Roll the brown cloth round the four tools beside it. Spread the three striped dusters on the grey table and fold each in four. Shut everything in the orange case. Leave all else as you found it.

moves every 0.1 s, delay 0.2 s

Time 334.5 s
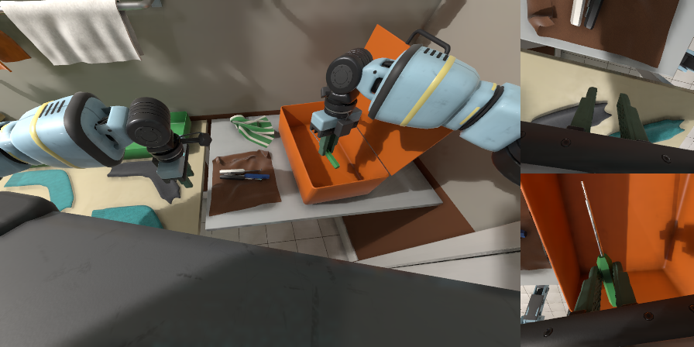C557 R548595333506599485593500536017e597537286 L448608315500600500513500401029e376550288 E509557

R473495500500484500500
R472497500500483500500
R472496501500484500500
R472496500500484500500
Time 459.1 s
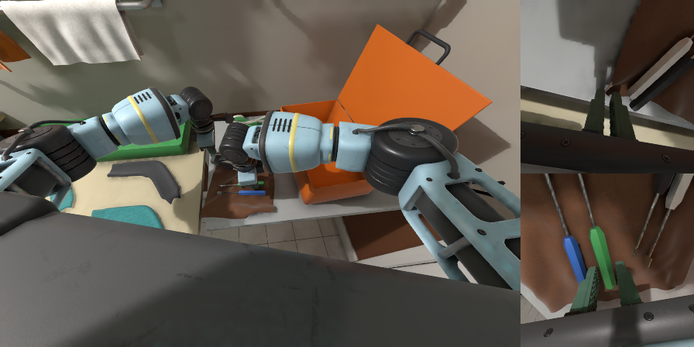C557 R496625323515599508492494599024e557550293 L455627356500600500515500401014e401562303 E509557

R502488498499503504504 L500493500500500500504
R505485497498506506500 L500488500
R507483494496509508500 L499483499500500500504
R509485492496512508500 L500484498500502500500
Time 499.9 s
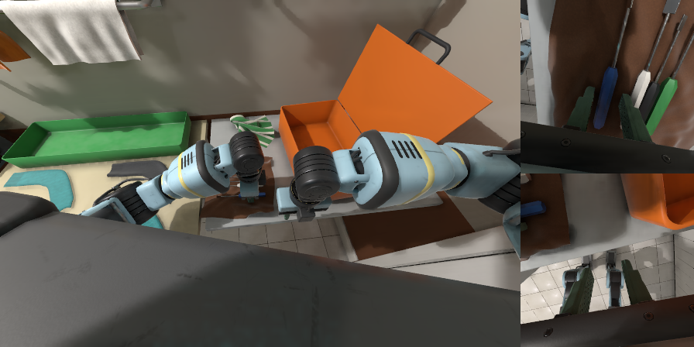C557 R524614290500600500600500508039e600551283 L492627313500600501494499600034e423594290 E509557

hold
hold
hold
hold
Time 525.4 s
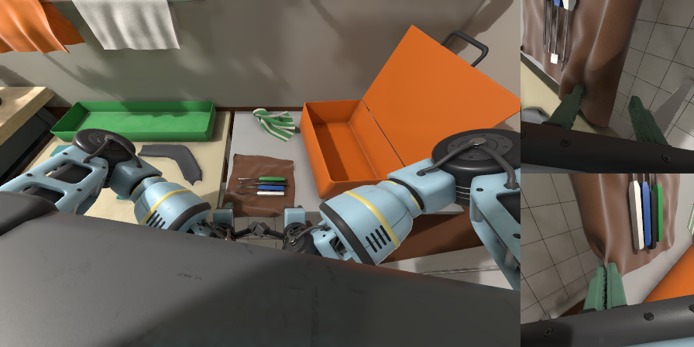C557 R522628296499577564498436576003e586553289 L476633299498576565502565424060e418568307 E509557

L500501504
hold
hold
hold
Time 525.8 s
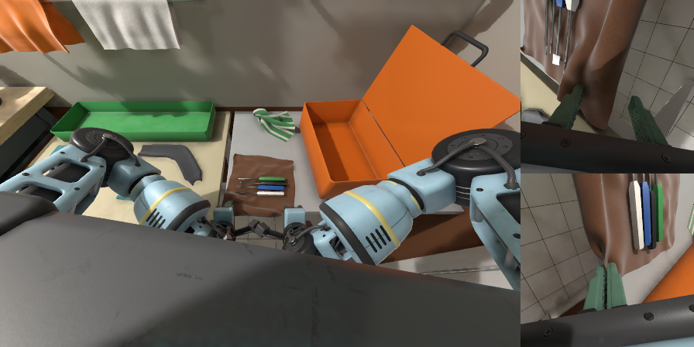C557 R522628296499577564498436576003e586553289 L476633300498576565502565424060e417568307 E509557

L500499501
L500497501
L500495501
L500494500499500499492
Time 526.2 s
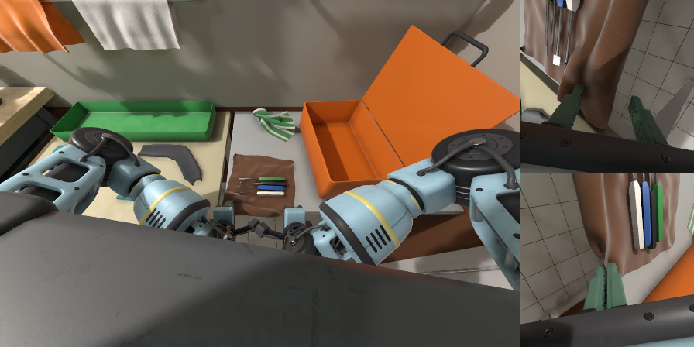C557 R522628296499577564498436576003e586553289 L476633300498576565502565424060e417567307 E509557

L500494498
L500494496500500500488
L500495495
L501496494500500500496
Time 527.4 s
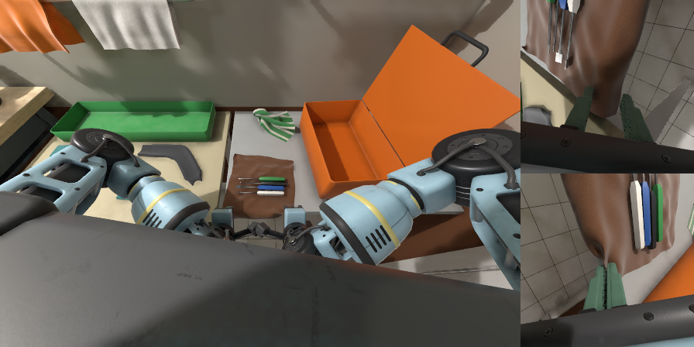C557 R522628296499577564498436577003e586553289 L476631297499577564502564423037e418568307 E509557

L500501497
L500501497
hold
hold
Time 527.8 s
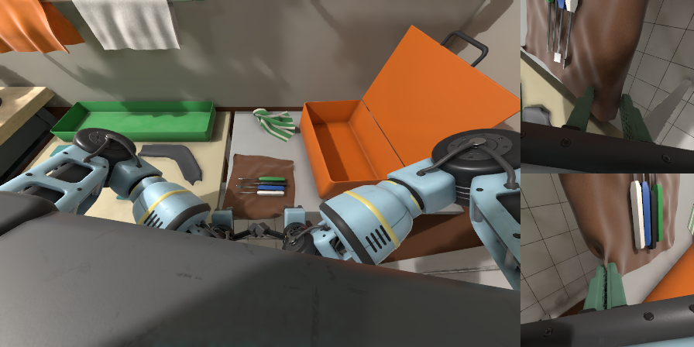C557 R522628296499577564498436576003e586553289 L476631296499576565502565424035e419568307 E509557

hold
hold
hold
hold
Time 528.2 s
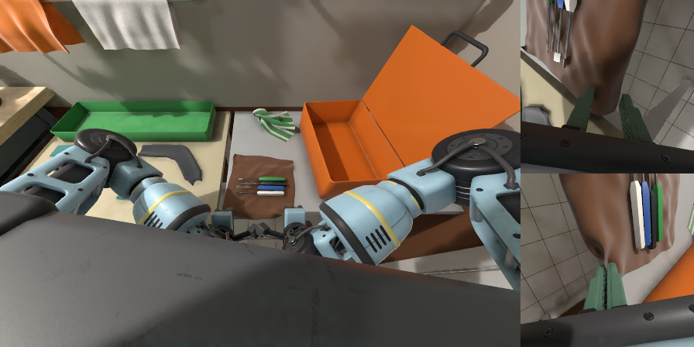C557 R522628296499577564498436576003e586553289 L476631296499576565502565424035e419569307 E509557

hold
hold
hold
hold
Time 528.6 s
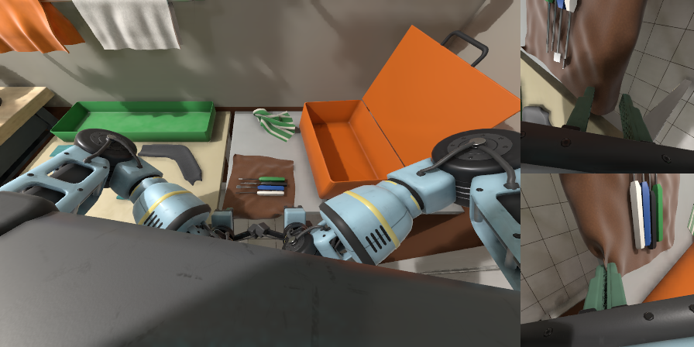C557 R522628296499577564498436576003e586553289 L476631296499576565502565424035e419569307 E509557

hold
L500502499499500500505
L500503498499500500511
L500504498
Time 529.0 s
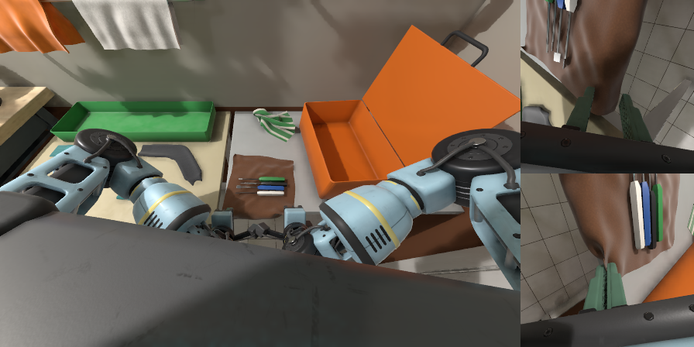C557 R522628296499577564498436576003e586553289 L476631296499576565502565424035e419569307 E509557

L500503499500500500505
L500502498
L500502498500500500506
L500503498
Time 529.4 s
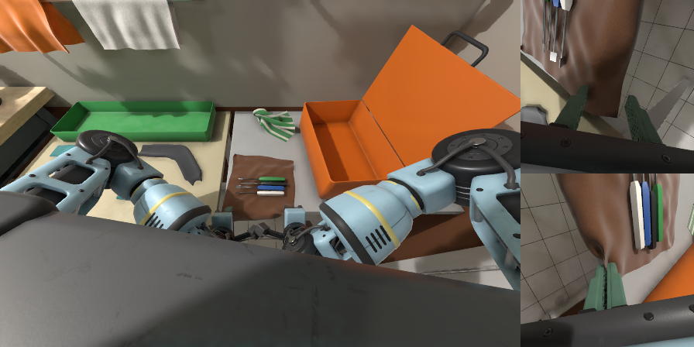C557 R522628296499577564498436577003e586553289 L476632295499577564502564423051e419570306 E509557

L500502499
L500502501
L500502503
L500502506
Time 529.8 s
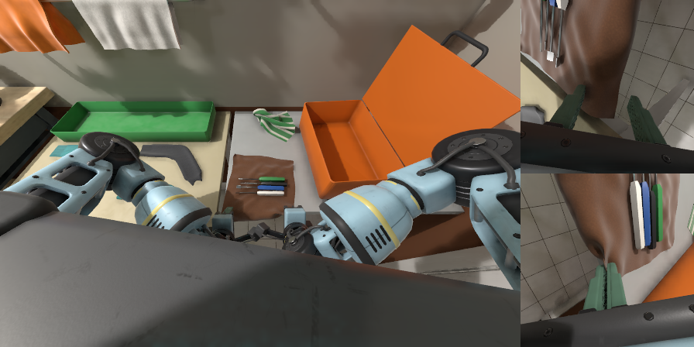C557 R522628296499577564498436577003e586553289 L476633295499576565502565424057e419570306 E509557

L499502508
L499502508
L499501507
L500501507
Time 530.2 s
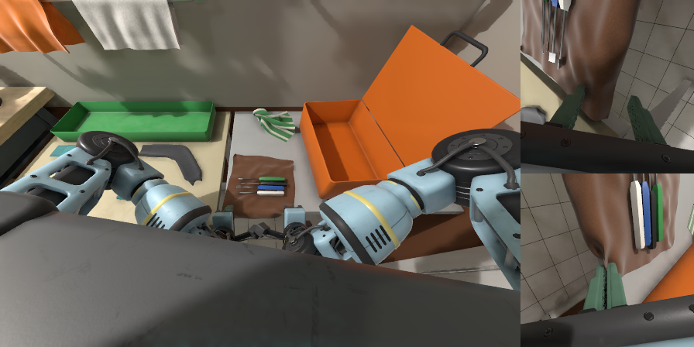C557 R522628296499576564498436576003e586553289 L476633297498576565502565424057e418569306 E509557

L500501507499500500495
L500501505
L499501503499500500494
L499500504
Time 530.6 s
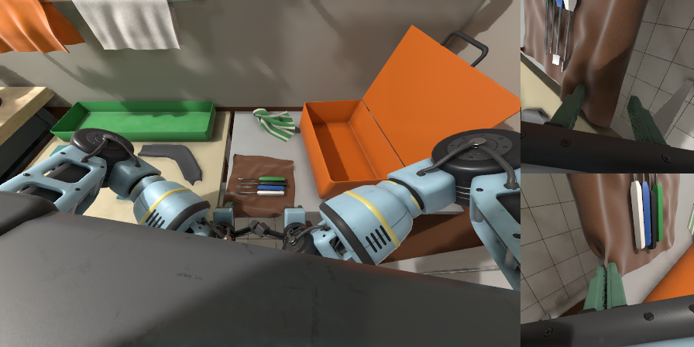C557 R522628296499576564498436576003e586553289 L476633300498576565502565424053e417568307 E509557

L500501503499500500494
L500501503
L500501502499500500496
L499501503
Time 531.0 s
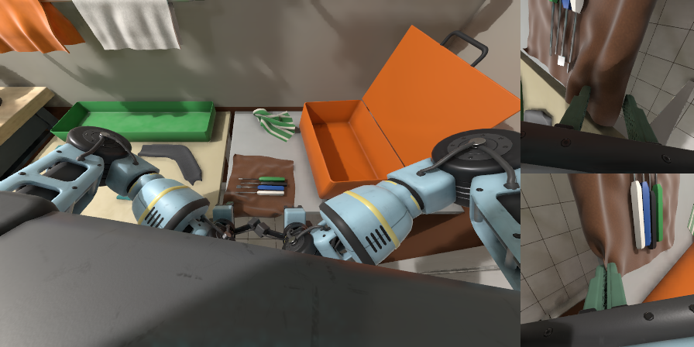C557 R522628296499576564498436576003e586553289 L476632301498576565502565424043e417567307 E509557

L499501502498500500497
L500501502
L500502501
hold
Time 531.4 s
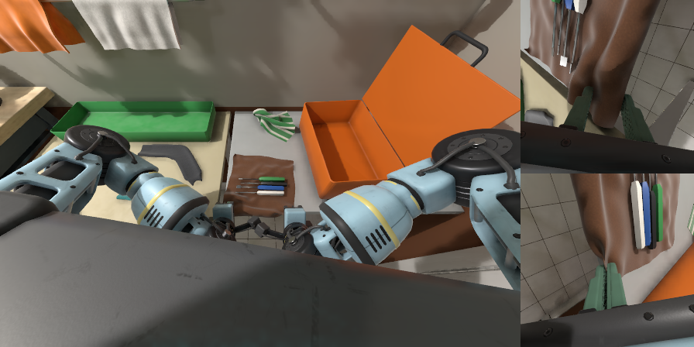C557 R522628296499577564498436576003e585553289 L476631301498576564502565424038e416566307 E509557

hold
L500500500
L500498500500500500497
L500495500500500500496e501495502
L500493499500500500495e501494503
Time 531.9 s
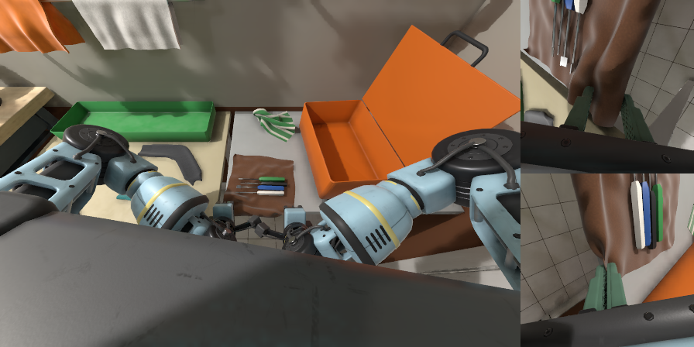C557 R522628296499577564498436577003e586553289 L476631301498576564502564424035e416566307 E509557

L500493499
L500494498500500500494
L500494498500500500495
L500495498500500500490
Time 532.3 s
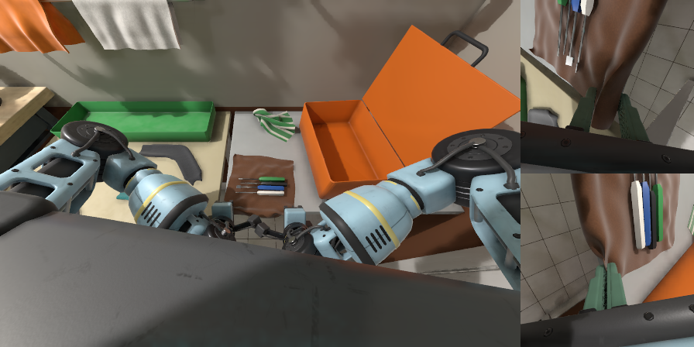C557 R522628296499577564498436576003e586553289 L476628301498576564502564424024e416564308 E509557

L500497497500500500490
L500500495500500500484
L500502495
L500502496500500500494
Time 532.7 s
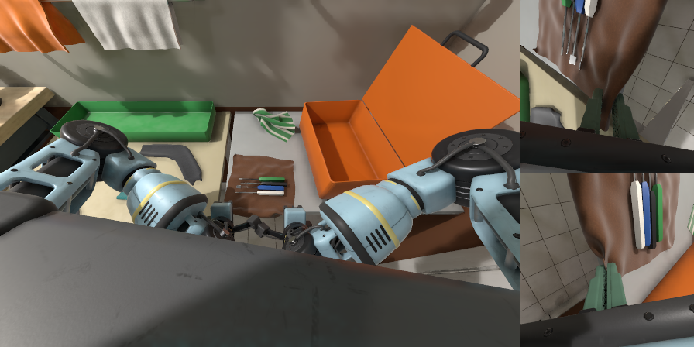C557 R522628296499577564498436577003e586553289 L476627299498576564502564424011e417565308 E509557

L500502497
L500502498
hold
hold
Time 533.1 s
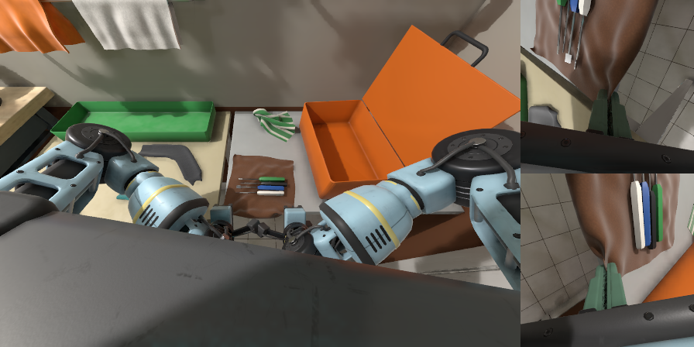C557 R522628296499577564498436577003e586553289 L476628298498576564502564424003e417566307 E509557

hold
hold
hold
hold
hold
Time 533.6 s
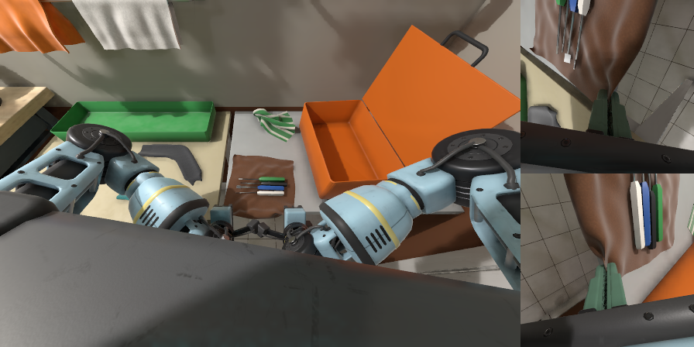C557 R522628296499577564498436577003e586553289 L476628298498576564502564424003e417566307 E509557

hold
R500498501499500500500 L500498500498500500500
R500496502497500500500 L500496501497500500500
R500492504495500500500e504486501 L500492502495500500500
R500489505493500500500e506481501 L500489503494501500500
R500486506492500500500e507480500 L500487504493501500500
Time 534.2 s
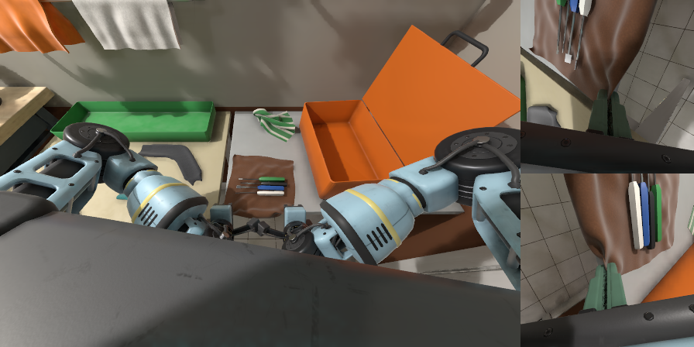C557 R522627297499578562498438578003e587550289 L476627298498578562502562422003e416564308 E509557

R501486506492500500500e508481499 L500487504492500500500
R501487507491500499500 L500488505491500500500
R501487508490501498500 L500488507490500500500
R500488509490501498500 L500489509490500500500
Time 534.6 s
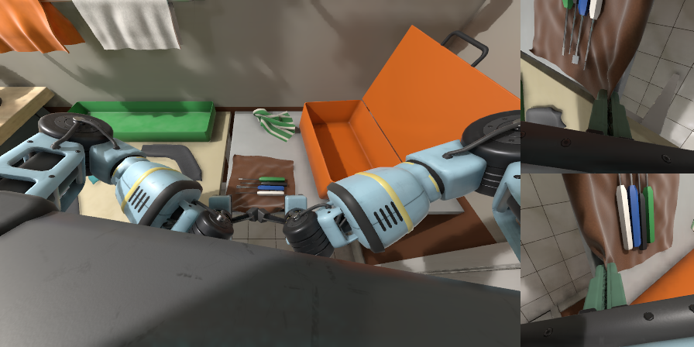C557 R522621299499585553498447585003e590541289 L476621300499585553502553415003e411557308 E509557

R500488510490501498500 L500490510490500500500
R501489510489501498500 L500491510490500500500e489481500
R501489510489501499500 L501490510489500500500e490482500
R501490510489500499500 L501490511489500499500
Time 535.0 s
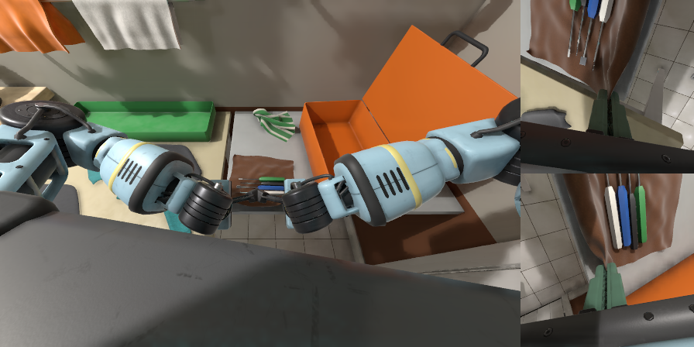C557 R522616303503592540498460592003e591534289 L476617303499592540501540408003e406550308 E509557

R500491511489500498500 L500492511489500499500
R500493512489501498500 L500494512490500500500
R500495513489501498500 L501495513490500500500
R501495514489500498500e493495502 L501495513489500500500
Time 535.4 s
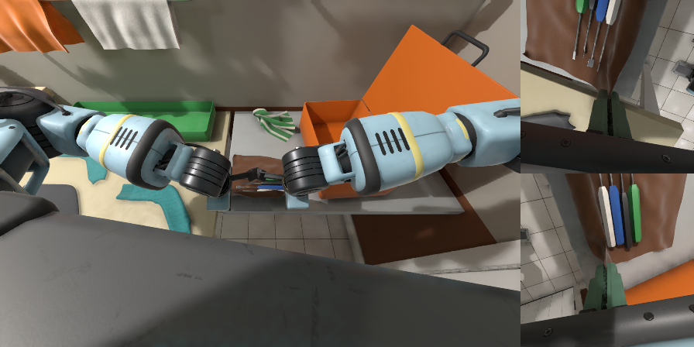C557 R522612308505597525498475597003e591531289 L476612308500597524502524403003e402545307 E509557

R500496513489500498500 L500495512489500499500
R500497513489500498500 L500496513489500499500
R501499513489500498500 L500499513489500500500
R500499514489500498500 L501500514488500500500
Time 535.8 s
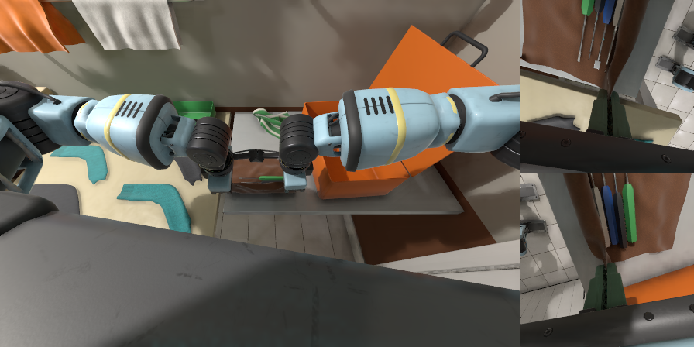C557 R523610314508599508498492600003e587531290 L476611314500600509502509400003e401544307 E509557

R500502513489500498500 L501501514488500500500
R500503513490500497500 L500503514488500500500
R501503513490500497500 L500503514488500500500
R500504513490500498500 L501504513489500500500
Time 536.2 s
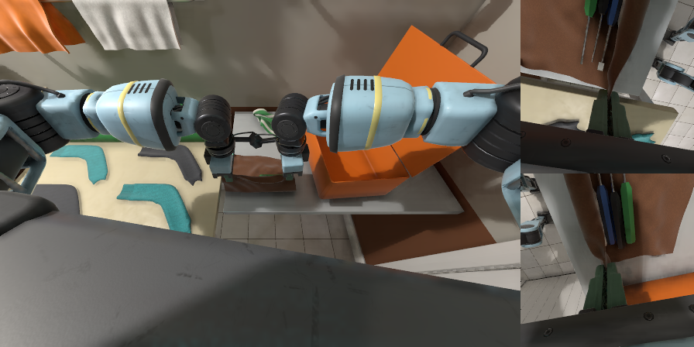C557 R523610320511599492498508600003e581534292 L476611320500600491502491400003e403545308 E509557

R500505513491500499500 L501505513490500500500
R501507512491500499500 L501507513490500500500
R501509511491500499500 L500509512490500500500
R500510511492500500500 L501509511490500499500
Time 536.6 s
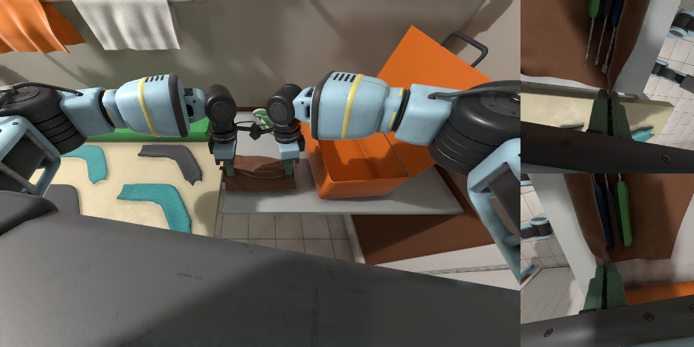C557 R523612327514597478498522598003e573539294 L477613326500597474502474403003e409547310 E509557

R500510511493500500500 L500510511491500499500
R501511510493500500500 L500510511492500500500
R501512509493500500500 L501510511492500500500
R500512508494500500500 L501511510493500500500
